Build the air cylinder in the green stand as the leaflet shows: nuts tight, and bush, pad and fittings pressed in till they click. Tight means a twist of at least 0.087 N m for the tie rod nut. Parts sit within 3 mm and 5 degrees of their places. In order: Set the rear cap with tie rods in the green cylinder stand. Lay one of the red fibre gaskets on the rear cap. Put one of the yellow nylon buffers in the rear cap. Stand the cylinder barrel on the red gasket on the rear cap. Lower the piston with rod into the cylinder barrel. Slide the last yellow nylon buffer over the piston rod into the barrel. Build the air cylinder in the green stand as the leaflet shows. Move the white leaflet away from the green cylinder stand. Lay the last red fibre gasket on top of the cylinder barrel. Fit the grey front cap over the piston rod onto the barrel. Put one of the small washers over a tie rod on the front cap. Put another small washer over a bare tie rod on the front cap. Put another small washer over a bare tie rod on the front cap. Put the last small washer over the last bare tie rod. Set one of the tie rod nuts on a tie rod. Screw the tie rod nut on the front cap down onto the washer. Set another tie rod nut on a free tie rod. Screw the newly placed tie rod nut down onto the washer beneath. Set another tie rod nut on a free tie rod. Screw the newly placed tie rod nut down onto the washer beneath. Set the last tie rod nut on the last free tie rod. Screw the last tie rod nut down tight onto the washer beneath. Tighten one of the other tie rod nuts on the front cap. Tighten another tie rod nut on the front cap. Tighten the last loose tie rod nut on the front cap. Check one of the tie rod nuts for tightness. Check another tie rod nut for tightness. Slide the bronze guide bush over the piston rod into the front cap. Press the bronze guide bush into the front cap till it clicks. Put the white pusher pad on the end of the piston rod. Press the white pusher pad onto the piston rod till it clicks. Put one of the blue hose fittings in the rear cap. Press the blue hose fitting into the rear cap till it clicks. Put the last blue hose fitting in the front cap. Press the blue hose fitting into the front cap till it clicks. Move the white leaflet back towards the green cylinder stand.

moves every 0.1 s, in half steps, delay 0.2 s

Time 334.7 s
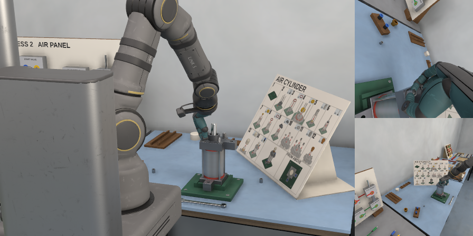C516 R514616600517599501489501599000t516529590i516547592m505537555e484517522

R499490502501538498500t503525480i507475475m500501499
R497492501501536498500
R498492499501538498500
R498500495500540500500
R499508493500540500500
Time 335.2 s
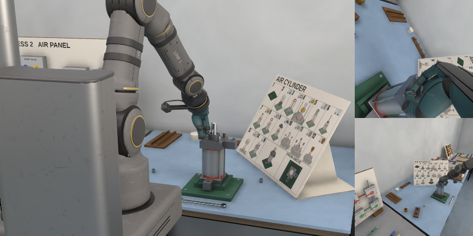C516 R514615600516599495526501596000t516529591i515547594m505538553e472516526

R498506495499530497500
hold
hold
hold
hold
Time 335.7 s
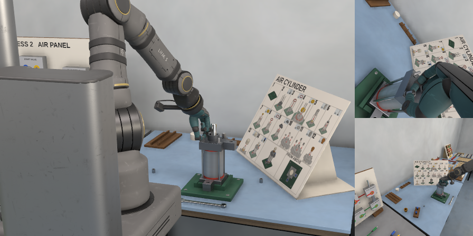C516 R513616599515599492549499587000t516529591i515547593m505538553e459518532

R502494505497496501500t502520486i505479482
R503486508497490501500t500508496i501492495
R505482509499478502500t500499500i500501500
R504482506499466502500t500498500
R505484504500460500500t500498500i500502500
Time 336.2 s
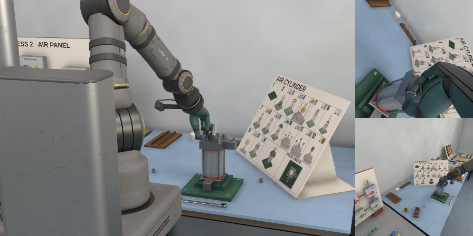C516 R514615599515598492548500588000t516529591i515547594m505538553e460517532

R506488502500456500500t500498499i500503500
R503494503500452500500t500497498i499507499m500500501e558498471
R502498501500444500500t499497498m500499505
R500504500500438500500t499500499m500500505
R499508497502434501500i500501499m500500505
